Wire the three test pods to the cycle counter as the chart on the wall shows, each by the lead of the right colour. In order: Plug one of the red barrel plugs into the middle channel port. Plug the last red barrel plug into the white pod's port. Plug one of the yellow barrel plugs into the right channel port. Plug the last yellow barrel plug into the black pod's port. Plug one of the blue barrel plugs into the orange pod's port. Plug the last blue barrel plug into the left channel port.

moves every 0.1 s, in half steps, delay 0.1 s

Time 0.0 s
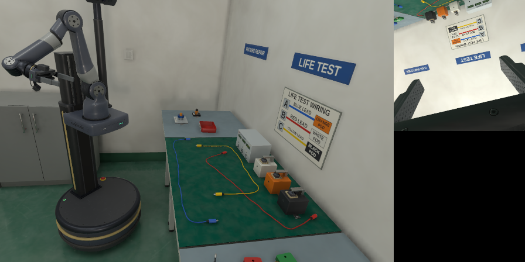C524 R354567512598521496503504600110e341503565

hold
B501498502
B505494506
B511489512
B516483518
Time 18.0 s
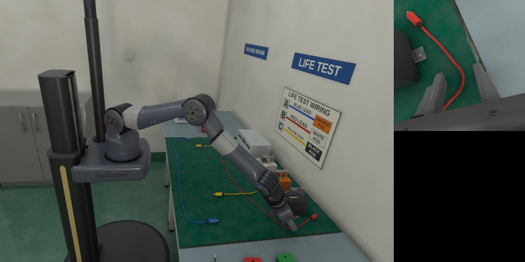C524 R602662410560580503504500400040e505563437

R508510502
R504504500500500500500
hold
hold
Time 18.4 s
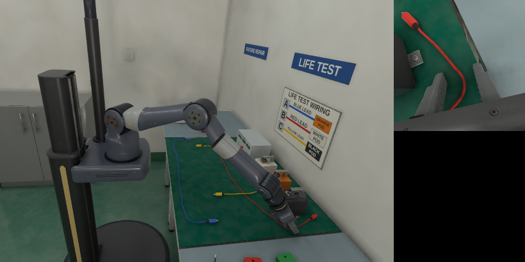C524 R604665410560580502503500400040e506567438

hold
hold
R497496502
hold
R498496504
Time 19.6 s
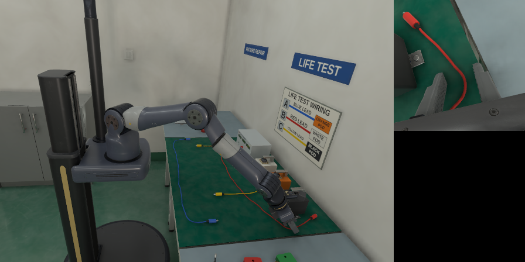C524 R604665411560580502503500400040e506567438

R498502501
R498502501
R498502501
R498504501
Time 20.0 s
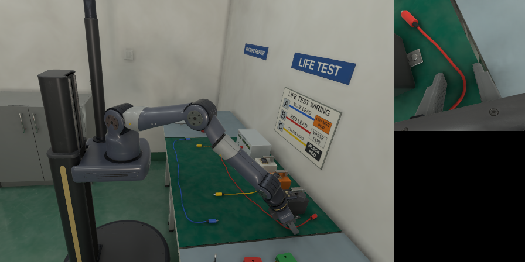C524 R604666411560580502503500400040e506568438

hold
R498498501
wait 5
R498498501500500500460
hold
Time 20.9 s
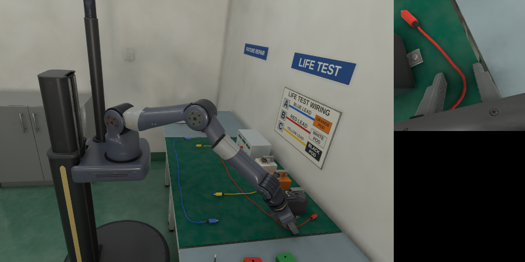C524 R604666411560580502503500400040e506568438

hold
hold
hold
hold
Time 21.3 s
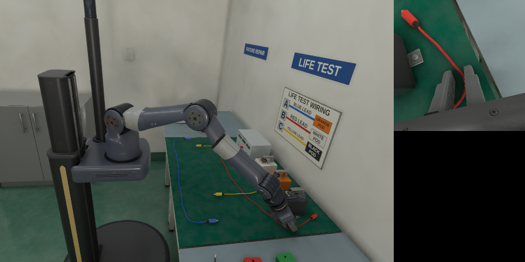C524 R604666411560580502503500400012e506568438

hold
hold
R493496497
R485492491
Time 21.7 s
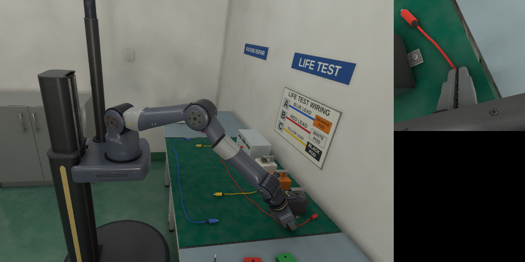C524 R604666411560580502503500400002e506568438

R468488487499502498500
R446484487
R426486488500502500500
R419490495500502500500
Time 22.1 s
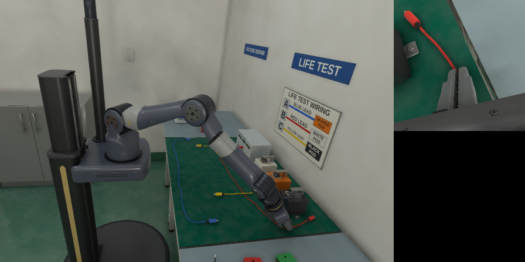C524 R597664408561579501502500400002e503562436

R415494505
R414498508500502500500
R417500508
R417502508
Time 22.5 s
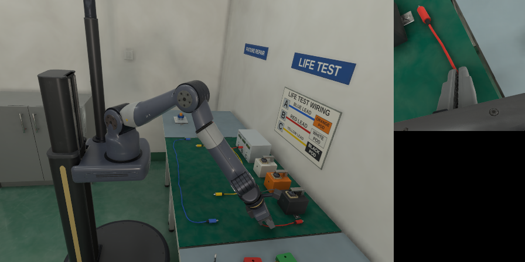C524 R579662408561579500501499400002e497550435

R417502511
R420504509
R430504509
R448504508
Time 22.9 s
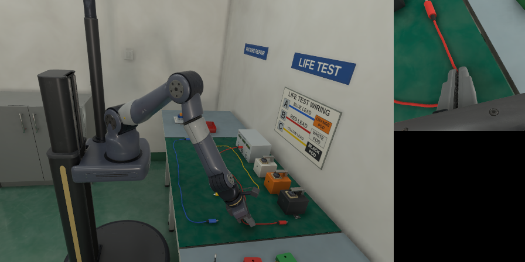C524 R562663410561579500500499400002e491543433

R467502504
R485500503
hold
hold
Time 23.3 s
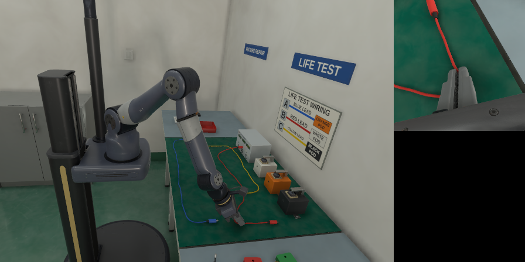C524 R554664411561579500500499400002e488540431

hold
hold
R500500500
hold
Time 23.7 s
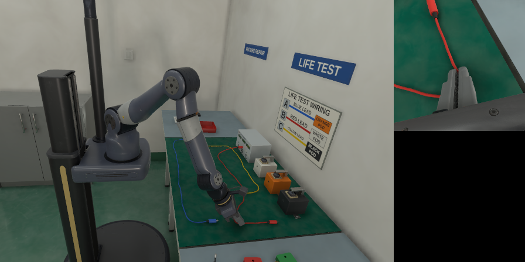C524 R554664411561579500500499400002e488540432

R500500500
R500500500501500497500
hold
R497498499500500500500
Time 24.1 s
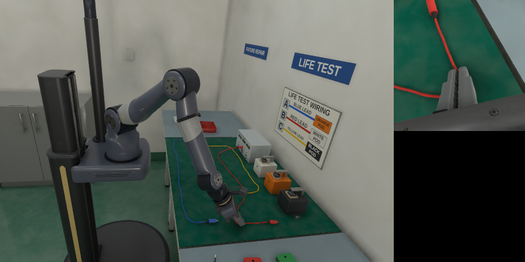C524 R554664411561579500501500400002e488541431

hold
hold
hold
R498500501500500500523
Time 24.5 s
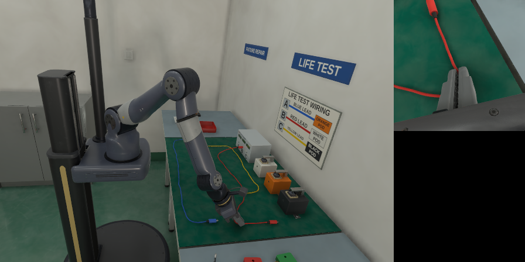C524 R554664410561579500501500400002e488541431

hold
hold
R500498500
hold
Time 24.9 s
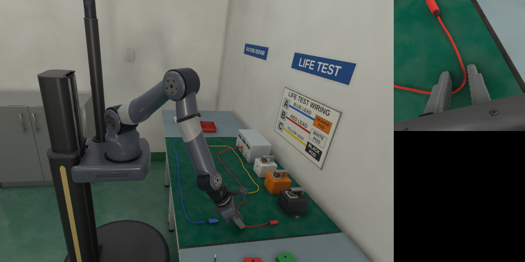C524 R554664410561579500501500400025e488541431

hold
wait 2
R487484501500500500515
R479468501
R487448501500496500500
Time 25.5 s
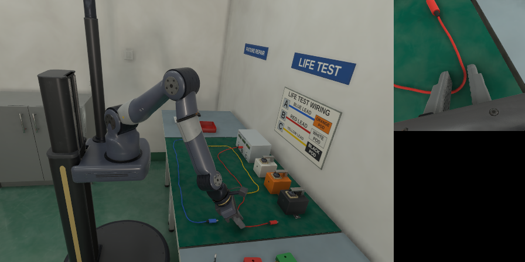C524 R553663410561579500501500400028e487540431

R506436506500492504500
R548444507500486507500
R585468507500482507500
R604494507499480510500
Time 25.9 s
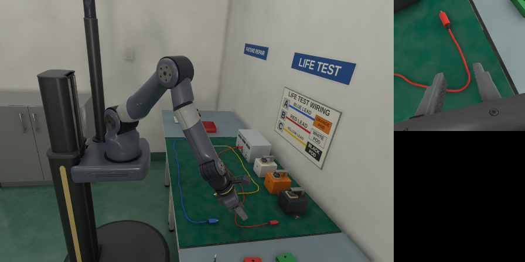C524 R556651411559581504507500400040e483532435

R600512507498482508500
R565526505499490506500
R528530503
R508518502
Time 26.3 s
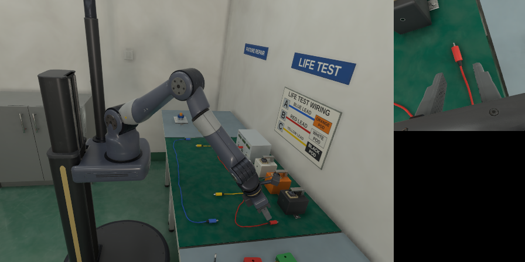C524 R576653413553584510519500402040e493543436

R500504500501500497500
hold
hold
hold
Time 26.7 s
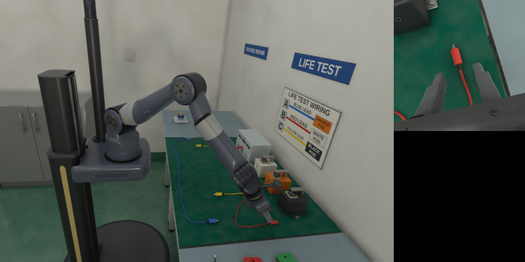C524 R577656413554584510519500402040e494545436

hold
R509506503500496500493
R520514506500494500500
R527522509498494501500
R529526508498494501500
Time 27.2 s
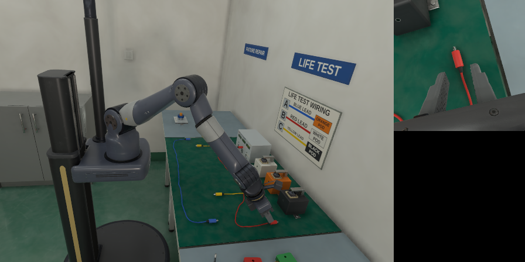C524 R579657414554584512521500402033e496547436

R526528507
R520526506
R512520504
R508514502
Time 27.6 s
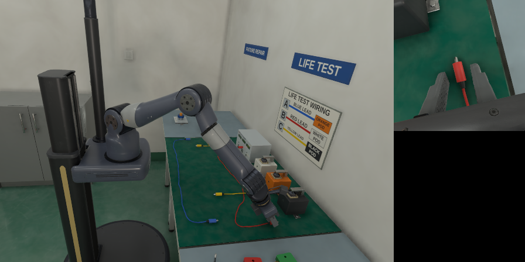C524 R585664415552584513524500403033e500555436

hold
hold
hold
R498498501
R498498501500500500467
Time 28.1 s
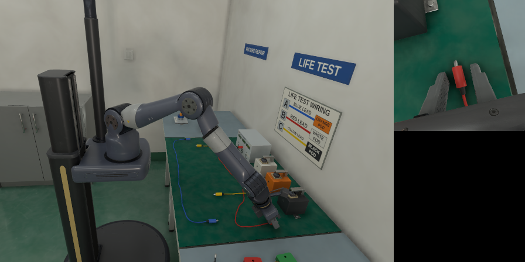C524 R586666415553584513524500403033e501557436

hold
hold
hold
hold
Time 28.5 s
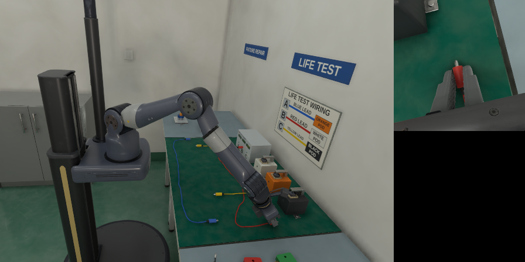C524 R586666415553584513524500403013e501557436

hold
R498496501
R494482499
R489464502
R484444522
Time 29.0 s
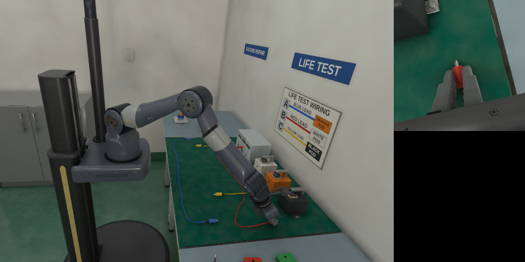C524 R586663415553584513524500403012e501556436

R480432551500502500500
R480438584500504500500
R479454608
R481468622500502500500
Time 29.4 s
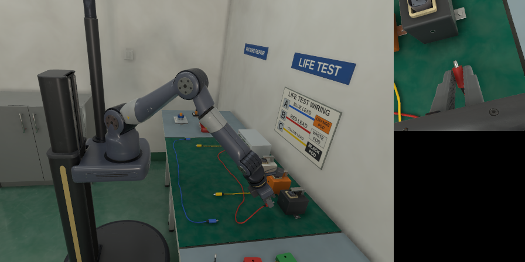C524 R582651429553584512522500402014e496542443

R481476626502504499500
R481484626502504499500
R482488623500504500500
R482488623501504502500
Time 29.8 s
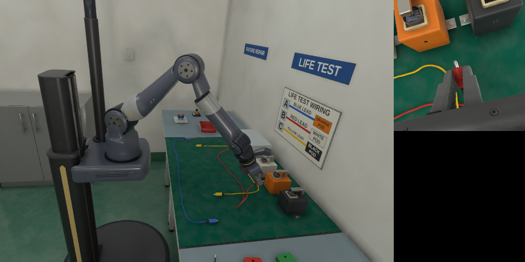C524 R578646456554584510519500402013e493532459

R482486623
R482484619502502499500
R485484610502504499500
R494484597
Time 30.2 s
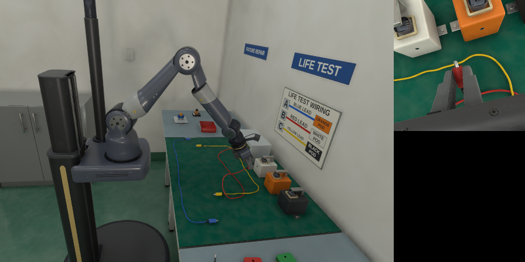C524 R574644482554584509517500401013e491527474

R504486581
R519490547500502500500
R529494519
R521498503
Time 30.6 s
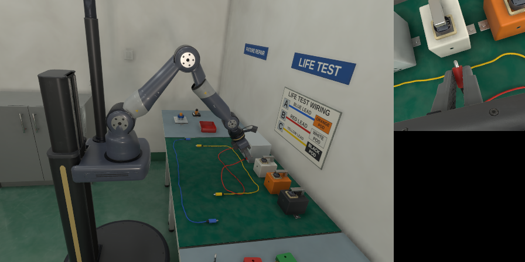C524 R576641497554584508515500401013e490527483

hold
R499498498
hold
hold
R500510500500500507500
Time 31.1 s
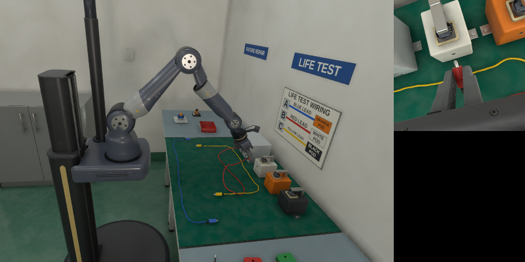C524 R578641497554584508515500401013e491528484

R502522503498500516500
R503534505496500524500
R500540504495500529500
R498540504495500529500
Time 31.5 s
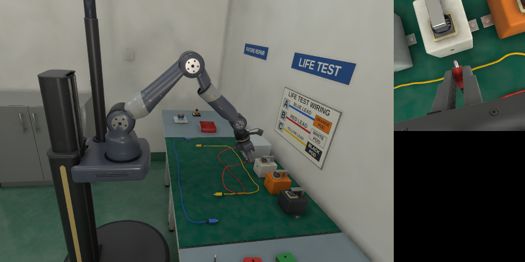C524 R579647498542591507515500401013e494532485

R500536504496500527500
R510530505497500521500
R520522506498500516500
R522510505499500510500
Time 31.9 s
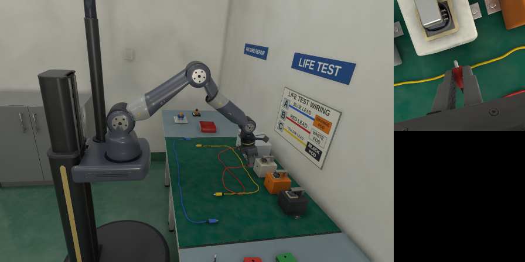C524 R581655499524597504515500401013e501541486

R518502503
R517500501
R518498503
R521496503
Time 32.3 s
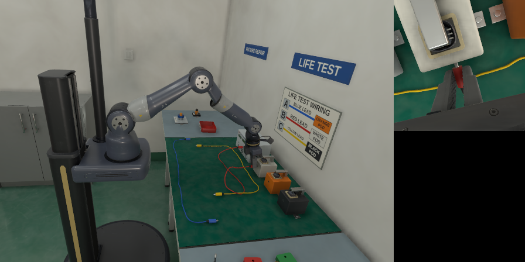C524 R585656500521598504516500401013e505547487

R524494501
R524492501
R522492500
R523492502
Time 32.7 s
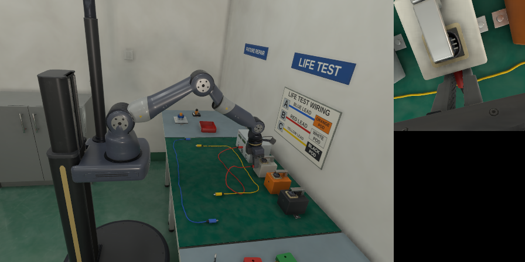C524 R587656501518598503516500401013e507550487

hold
hold
R509494499
R495496496
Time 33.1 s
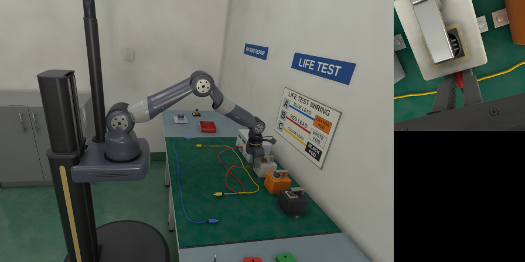C524 R587656501518598503516500401013e507551487

R492496495
hold
hold
R497496499500500500500
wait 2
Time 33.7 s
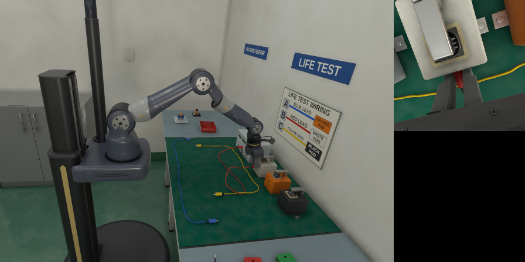C524 R587656501522598504516501401013e506549487

hold
R496496498500500500513
hold
hold
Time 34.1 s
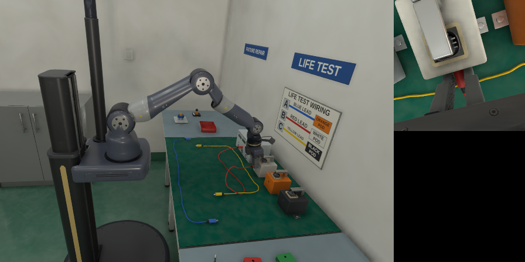C524 R587656501522598504516500401020e506549487

hold
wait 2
R493484497500500500514
R487468499500498500500
R476456511501484497500
